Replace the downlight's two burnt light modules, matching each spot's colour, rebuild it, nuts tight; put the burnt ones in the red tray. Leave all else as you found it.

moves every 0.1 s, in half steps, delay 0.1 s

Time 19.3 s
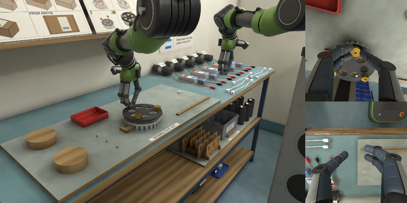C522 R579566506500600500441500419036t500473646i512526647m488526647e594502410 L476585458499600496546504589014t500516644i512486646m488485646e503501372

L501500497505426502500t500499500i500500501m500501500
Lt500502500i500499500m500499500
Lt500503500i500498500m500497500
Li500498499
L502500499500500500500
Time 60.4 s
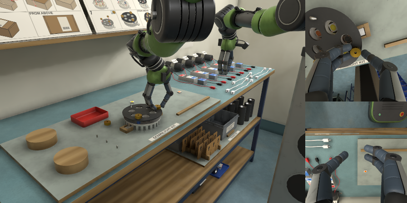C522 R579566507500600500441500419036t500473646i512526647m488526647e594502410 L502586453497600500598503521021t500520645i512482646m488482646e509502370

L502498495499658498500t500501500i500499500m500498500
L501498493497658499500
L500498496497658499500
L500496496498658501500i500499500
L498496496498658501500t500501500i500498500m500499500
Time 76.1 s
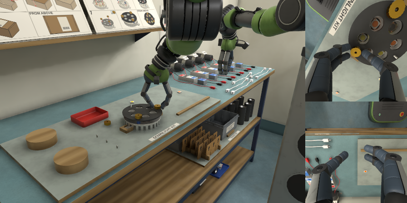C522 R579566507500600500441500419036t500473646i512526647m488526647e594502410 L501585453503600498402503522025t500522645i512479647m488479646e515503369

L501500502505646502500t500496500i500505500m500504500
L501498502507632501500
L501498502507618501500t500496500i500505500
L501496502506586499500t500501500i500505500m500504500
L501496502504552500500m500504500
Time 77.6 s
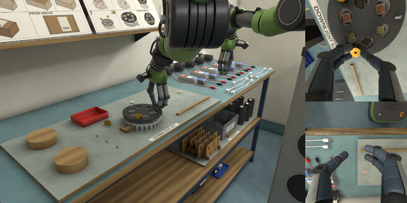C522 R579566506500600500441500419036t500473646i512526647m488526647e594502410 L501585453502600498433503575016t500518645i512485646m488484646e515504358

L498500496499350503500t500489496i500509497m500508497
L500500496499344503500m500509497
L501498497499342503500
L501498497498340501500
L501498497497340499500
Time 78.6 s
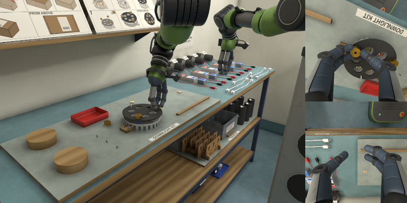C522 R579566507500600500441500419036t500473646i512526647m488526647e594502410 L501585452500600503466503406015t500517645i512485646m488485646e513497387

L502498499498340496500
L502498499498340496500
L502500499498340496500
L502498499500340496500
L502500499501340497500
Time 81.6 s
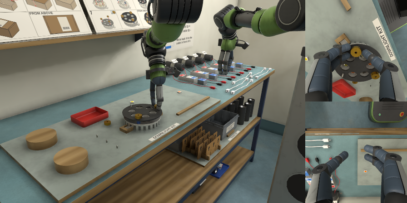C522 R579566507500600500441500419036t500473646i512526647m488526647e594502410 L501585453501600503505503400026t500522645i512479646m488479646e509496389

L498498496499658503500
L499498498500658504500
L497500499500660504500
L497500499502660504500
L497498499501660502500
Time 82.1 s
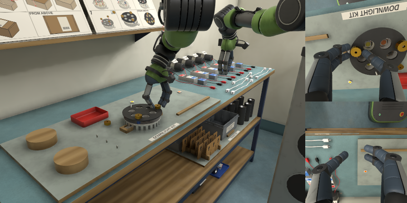C522 R579566507500600500441500419036t500473646i512526647m488526647e594502410 L501585453503600501413503451026t500522645i512479646m488479646e515499381

L499498498503658501500
L500498500504658503500
L500500500505656502500
L501500502505648502500t500496500i500505500m500504500
L501498502504634500500
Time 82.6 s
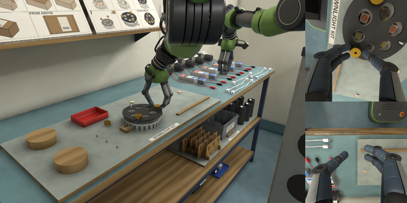C522 R579566506500600500441500419036t500473646i512526647m488526647e594502410 L501585453503600497417504556026t500522645i512479646m488479646e515504364

L501498502504622500500t500496500m500504500
L501496502506598499500t500501500i500505500m500504500
L501498502507562501500t500501500m500504500
L501496502504530500500t500497499i500502499m500501499
L498498501t500492497i500506497m500504498
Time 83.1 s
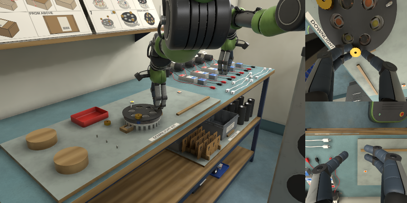C522 R579566506500600500441500419036t500473646i512526647m488526647e594502410 L501585453501600498474502596020t500520645i512483647m488484647e514505355

L498498501t500487496i500509496m500507497
Lt500488496i500511496m500509497
hold
L502498499500496500500
L501498497500470500500
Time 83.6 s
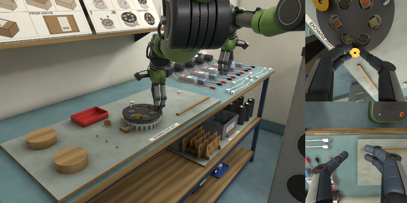C522 R579566507500600500441500419036t500473646i512526647m488526647e594502410 L501585453501600498476502597015t500516644i512484646m488484646e514505355

L501498497500436500500
L500498496500406500500
L500498496500382500500
L500498496501366502500
L500498496499352503500
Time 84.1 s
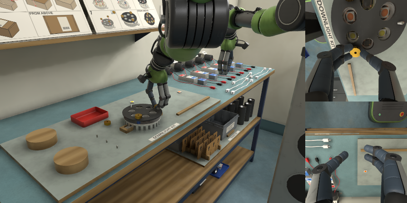C522 R579566507500600500441500419036t500473646i512526647m488526647e594502410 L501585453503600498431503572015t500517645i512485646m488485646e514504357

L500498496499346503500
L500498496498342501500
L500498496498342501500
L500498496496340502500
L502498495496340500500
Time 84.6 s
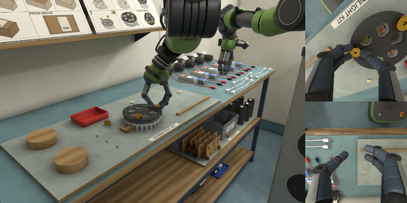C522 R579566506500600500441500419036t500473646i512526647m488526647e594502410 L501585453503600502404503473015t500517645i512485646m488485646e515502373

L503496496496340500500
L503496496496342497500
L503498496496342497500
L503498496498342496500
L503498496498340496500
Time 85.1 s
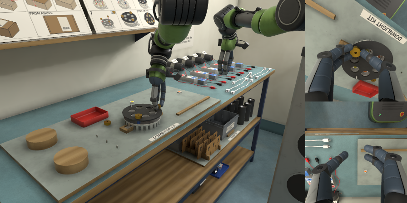C522 R579566507500600500441500419036t500473646i512526647m488526647e594502410 L501585452500600503481503402015t500517645i512485646m488485646e512497388

L504496498498340496500
L504496498498340496500
L504498498498342496500
L504498498501342497500
L502498499501340497500
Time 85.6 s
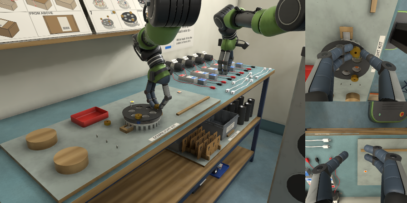C522 R579566507500600500441500419036t500473646i512526647m488526647e594502410 L502585453497600501579503439015t500517645i512485646m488485646e507497385

L502498499501340497500
L503498501503340496500
L501498502503340496500
L500498500504340498500
L500496500504348498500
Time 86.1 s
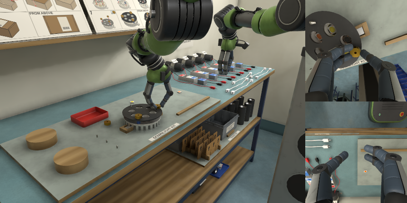C522 R579566506500600500441500419036t500473646i512526647m488526647e594502410 L502585453498600498590503544015t500517645i512485646m488485646e509503369

L500496500504356500500
L500496500504386500500
L501498502504428500500
hold
L502498499
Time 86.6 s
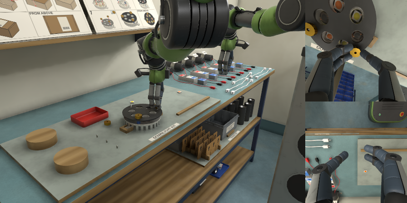C522 R579566506500600500441500419036t500473646i512526647m488526647e594502410 L501585453500600498529502596015t500517645i512485646m488485646e513505357

L502498499
Lt500489496i500508497
L502498499
L502494499
L501490497
L501486497
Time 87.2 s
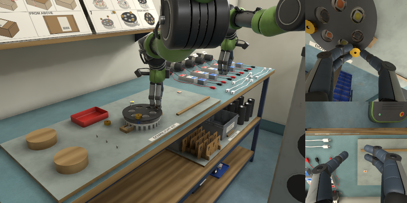C522 R579566506500600500441500419036t500473646i512526647m488526647e594502410 L502585453500600498527502596015t500517645i512484646m488485646e513505356

L501484497
L501484497
hold
hold
hold
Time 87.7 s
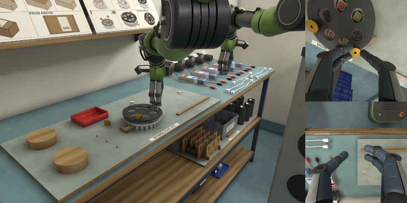C522 R579566506500600500441500419036t500473646i512526647m488526647e594502410 L502582453500600498527502596015t500517645i512484646m488485646e514505355

L510482497
L522470495500504500500
L558472490500510500500
L588492488500516500500
L595530487500516500500
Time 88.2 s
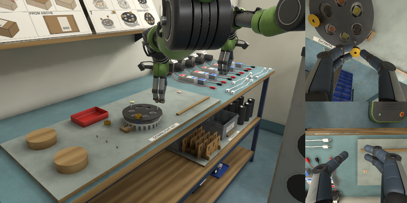C522 R579566507500600500441500419036t500473646i512526647m488526647e594502410 L509579452500600498531502595015t500517645i512484646m488485646e514505353

L578564489500514500500
L547584491
L522586495
L507572496
L501552497t500492497i500507498m500507497
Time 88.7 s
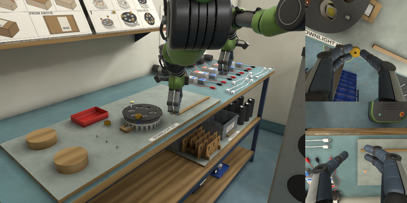C522 R579566506500600500441500419036t500473646i512526647m488526647e594502410 L519592451499600498537502593015t500517645i512484646m488485646e515505355

L501530497t500497499i500502499m500502499
Lt500501500i500499500m500499500
Lt500502500i500498500m500498500
Lt500503500i500497500m500497500
Lt500504500i500496500m500496500
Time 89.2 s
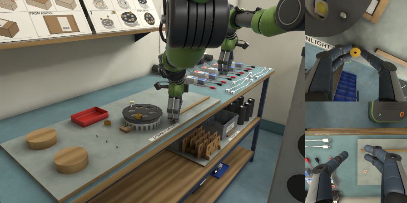C522 R579566506500600500441500419036t500473646i512526647m488526647e594502410 L519597451500600498536502593020t500519645i512482647m488483646e515504358

Lt500508500i500492500m500492500
hold
hold
hold
hold
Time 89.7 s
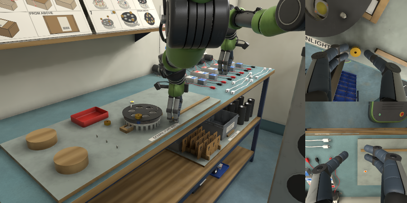C522 R579566506500600500441500419036t500473646i512526647m488526647e594502410 L519597451500600498536502593036t500527645i512474647m488475646e515504358

hold
R482500496500514500500 L501476497
R463502494501530502500 L501450497
R433504492506554503500 L499416498
R409506489510574506500 L498396496500502500500
R384508486515594512500 L483388489500514500500
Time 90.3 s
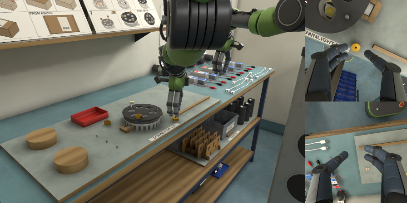C522 R572567506499600501427500431036t500473646i512526647m488526647e595503413 L519589451500600498537502593036t500527645i512474647m488474646e515505355

R371510482517606520500 L465394476500532500500
R364510477515616528500 L432422457500558500500
R363510468511620537500 L405454439500584500500
R370512455504622546500 L384480430505602502500
R379512441496622549500 L377492424512610505500
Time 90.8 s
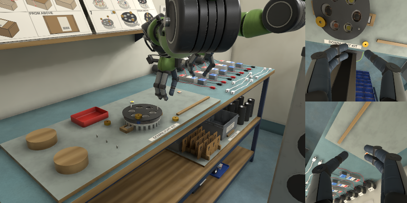C522 R546569502488598517401488500036t500473646i512526647m488526647e592505427 L507572444499600499565502576036t500527645i512474647m488474646e515505348

R388512428485622549500 L376496423517612511500
R397512416473622543500 L377500420521612518500
R404512403460624532500 L377500420518612527500
R411512395451624519500 L377502420515610533500
R415512389450626508500 L379502419508610541500
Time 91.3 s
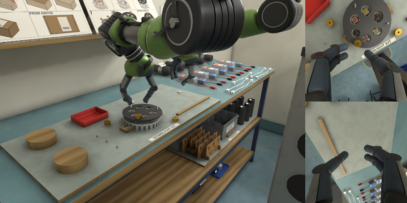C522 R523572487478595521442470576036t500473646i512526647m488526647e589505430 L482571429492599515599507509036t500527645i512474647m488474646e516505348

R416512386453626500500 L378502417501608545500
R415510384459628494500 L384502412489608544500
R416510383465628489500 L387500405477608542500
R418510383474630489500 L398500395466610534500
R418512383481630490500 L407500386458612527500
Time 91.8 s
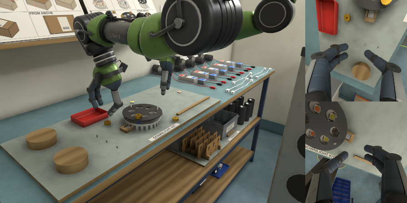C522 R507575464495600507525495597036t500473646i512526647m488526647e587505433 L457572412480595524573531439036t500527645i512474647m488474646e516505348

R419512384488628495500 L424500380454610515500
R422512390493624499500 L437500375454606506500
R427510396497616504500 L454500368456602498500
R432508405499606507500 L465500360461602491500
R443506421500586509500 L476500355468602485500
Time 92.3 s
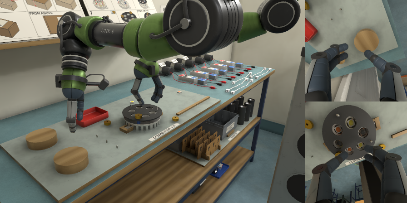C522 R490578441505600502592495538036t500473646i512526647m488526647e588505432 L442572385488599509500510400036t500527645i512474647m488474646e518505347

R455508440500562509500 L481500352475602482500
R474508464498538505500 L486500356481596485500
R488504481 L489500366486590491500
L492498389493574499500
L496498414496558502500
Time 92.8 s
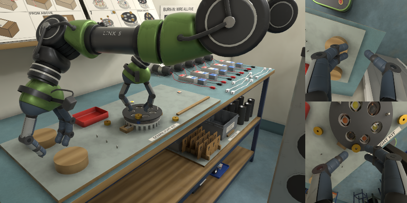C522 R484579433502600500599498510036t500473646i512526647m488526647e585505433 L439572360502600502444502417036t500527645i512474647m488474646e527504344

L497498447497536504500
L499500471
hold
hold
hold
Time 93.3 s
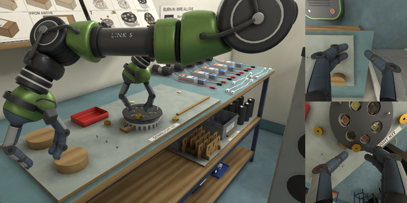C522 R484579433502600500600498510036t500473646i512526647m488526647e585505433 L439572351501600500428500430036t500527645i512474647m488474646e534503345

hold
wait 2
R504500500 L504500503
hold
L504500503
R503500501
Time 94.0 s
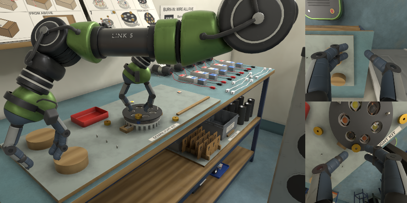C522 R484579433502600500600498510036t500473646i512526647m488526647e586505433 L439572351500600500428500430036t500527645i512474647m488474646e535503345

hold
hold
R503512501t500502500i500498500m500498500
R503524501t500505499i500497499m500497499
R501534502500502500500t500504500i500497500m500497500
R501534502t500511500i500489500m500489500
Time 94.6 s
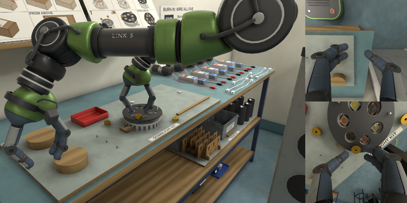C522 R485582433502600500600498510032t500476645i512524646m488524646e585505433 L439572351500600500428500430036t500527645i512474647m488474646e535503345

R500526500t500503499i500497500m500497500
Rt500510497i500492498m500492498
Rt500501500i500495500m500495500
R504500500501494502500t500498501i500496501m500496501
R504500500500468500500t500501500i500500501m500500501
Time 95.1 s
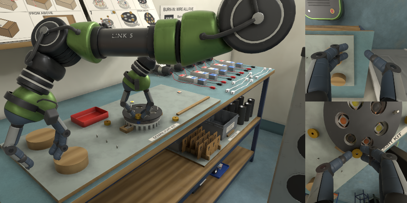C522 R484586433502600500600498509018t500482645i512517646m488517646e584505433 L439572351500600500428500430036t500527645i512474647m488474646e535503345

R504500500500436500500t500508497i500496498m500496498
R502500499500408500500t500516494i500492496m500492496
R504500498500384500500t500516493i500490495m500490495
R504498495500366500500t500517493i500490496m500489496
R505498497498352501500i500491497
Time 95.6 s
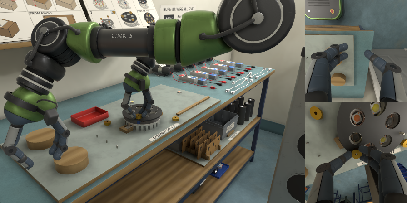C522 R484586433502600502582497557015t500483644i512514645m488515646e581505433 L439572351500600500428500430036t500527645i512474647m488474646e535503345

R507498496498346501500
R508498498497342499500 L504498500
R508498498499340498500
R507498501498340496500
R507498501500342496500
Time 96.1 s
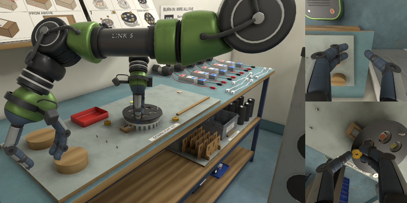C522 R485586433498600503488497599015t500483644i512515646m488515646e567503436 L439572351500600500428500430036t500527645i512474647m488474646e535503345

R506498503500342496500
R506498503501342497500
R506498503501342497500
R505498504501342497500
R505498504503342496500
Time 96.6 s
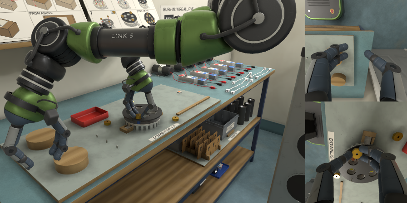C522 R485586433497600500406497533015t500484644i512515646m488516646e551498435 L439572351500600500428500430036t500527645i512474647m488474646e535503345

R503498505504342498500
R502498504502342499500
R502498504502342499500
R500498504502342499500
R499498503503342501500
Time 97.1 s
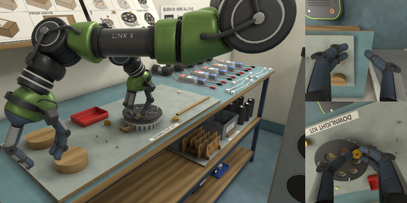C522 R485586433498600498428497430015t500484644i512515646m488516646e553498430 L439572351500600500428500430036t500527645i512474647m488474646e535503345

R499498503503342501500
R500498500503342501500
R500498500503342501500
R499498498503342501500
R499498498502350504500
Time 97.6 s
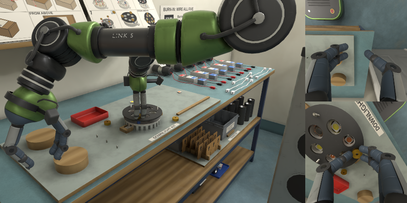C522 R485586434501600497531497405015t500484644i512515646m488516646e569503430 L439572351500600500428500430036t500527645i512474647m488474646e535503345

R501498497502358504500
R501498497502386504500t500508497i500495498m500494498
R502498499502428504500t500501500i500499500m500499500
Rt500498500i500502500m500501500
R502498499498490501500t500497500i500503500m500503500
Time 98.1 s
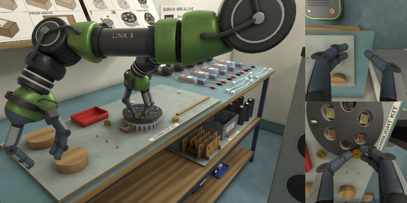C522 R484585434502600500590499457016t500483644i512516646m488517647e582505432 L439572351500600500428500430036t500527645i512474647m488474646e535503345

hold
hold
R503500501500524500500
R504500500500562500500t500501500
R504500500500602500500t500500501i500501500m500501500
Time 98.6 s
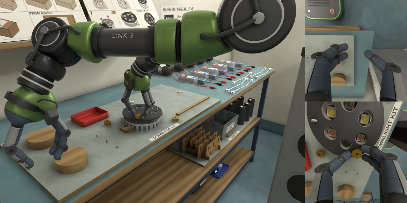C522 R484585434502600499589498454021t500481644i512518646m488519646e582505432 L439572351500600500428500430036t500527645i512474647m488474646e535503345

R503498501500630500500t500499501i500502500
R503498501501646502500
R503498501501654502500
R503498501503658501500t500499500
R505498502502658499500
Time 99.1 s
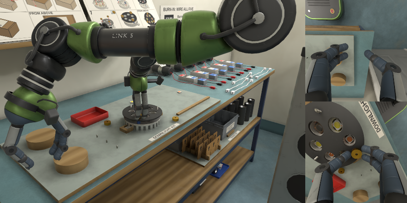C522 R485586434499600497517498401024t500480645i512520646m488520647e571503430 L439572351500600500428500430036t500527645i512474647m488474646e535503345

R505498502501658497500m500501500
R506498499499658498500t500499500
R505498497499658498500
R505498497497658499500
R505496497496658497500
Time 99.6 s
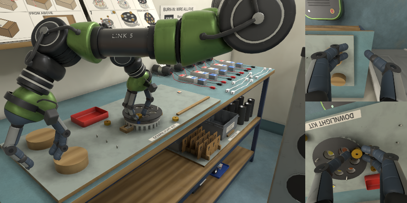C522 R485586433497600500419497441025t500478645i512520646m488521647e554499429 L439572351500600500428500430036t500527645i512474647m488474646e535503345

R504496498496660497500
R504498498496660497500
R504498498497660499500
R504500498496658500500
R503498496496658502500
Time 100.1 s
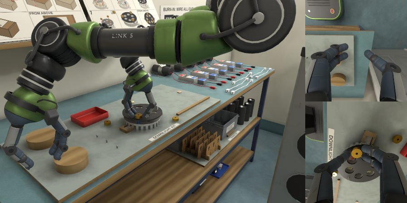C522 R485586433498600502411497546026t500478645i512520646m488521647e550497434 L439572351500600500428500430036t500527645i512474647m488474646e535503345

R501498497496658502500
R501498497496660502500
R499498498496660502500
R499498498497660504500
R499498498497658504500
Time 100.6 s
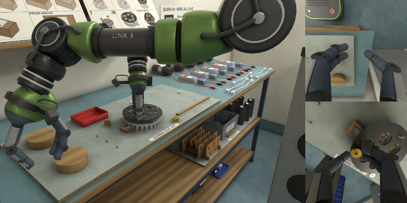C522 R485586433501600503502497600026t500478645i512520646m488521647e564502436 L439572351500600500428500430036t500527645i512474647m488474646e535503345

R500500500499656503500
R500500500500652504500t500504500i500497500m500496500
R498498501500640504500m500495500
R498498501501626506500t500499500i500496501m500495500
R496496502501608506500t500499500i500496501m500495500
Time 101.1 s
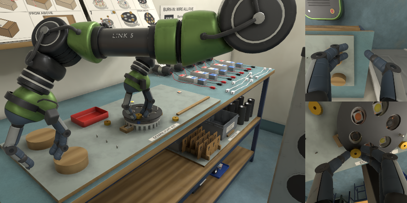C522 R485586433504600501588496548022t500479646i512518646m488518647e580505433 L439572351500600500428500430036t500527645i512474647m488474646e535503345

R498498501501572506500i500496500m500496500
R497496499t500503499i500499499m500499499
Rt500510497i500496498m500495498
R499498498501504502500t500516494i500491496m500490495
Ri500490496m500489496
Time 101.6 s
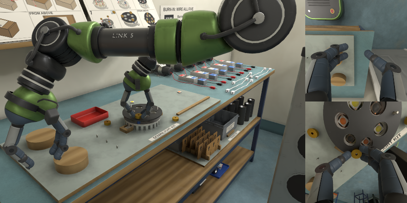C522 R484586433501600500600499510017t500481645i512516646m488516647e584505433 L439572351500600500428500430036t500527645i512474647m488474646e535503345

Rm500488496
Rt500511496m500488496
hold
R504498498500480500500t500510497m500489496
R504498498500446500500t500509497i500491497
R505498497500416500500i500492497m500490496
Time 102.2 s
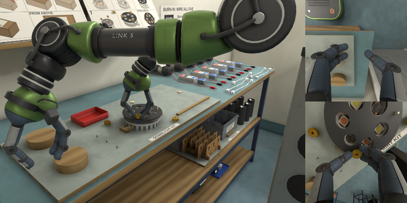C522 R484586433501600500599499514015t500483644i512515646m488515646e584505433 L439572351500600500428500430036t500527645i512474647m488474646e535503345

R504498495500388500500t500509497i500493498m500491497
R504498495500370500500t500510497
R504498495500356500500t500512496i500493497m500491497
R505498497498348501500
R505498497497342499500
